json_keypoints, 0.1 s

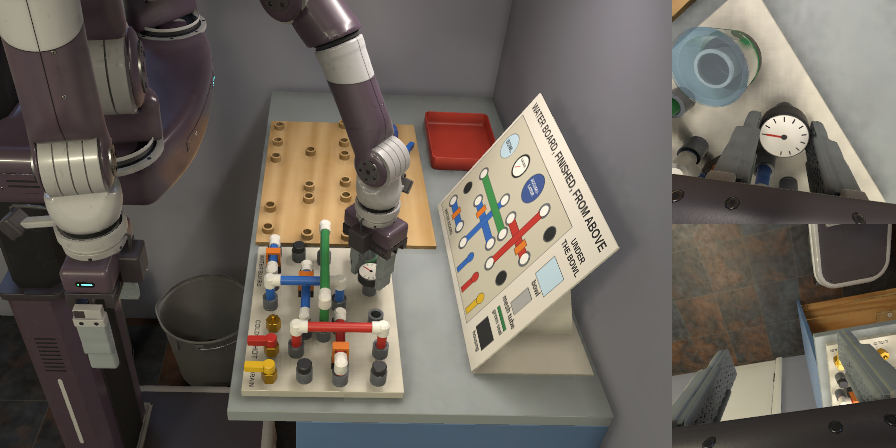R 94 -381 247, 0 0 -100, 0 100 0, 94. L 414 -95 63, -1 1 -100, 71 -70 -1, 43. Base. Camera 322 -905 828, 3 77 -63, 100 -1 4
{"right": {"points": [94.3, -381.6, 366.7, 94.1, -438.5, 246.6, 94.1, -324.5, 246.8]}, "left": {"points": [414.4, -95.9, 182.7, 436.2, -117.0, 62.4, 391.4, -73.1, 63.0]}, "base": [0.0, 0.0, 0.000]}

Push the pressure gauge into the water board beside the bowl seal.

{"right": {"points": [94.5, -381.5, 366.7, 94.3, -438.4, 246.7, 94.3, -324.4, 246.8]}, "left": {"points": [414.1, -95.7, 178.7, 432.5, -113.4, 58.5, 394.7, -76.4, 59.0]}}
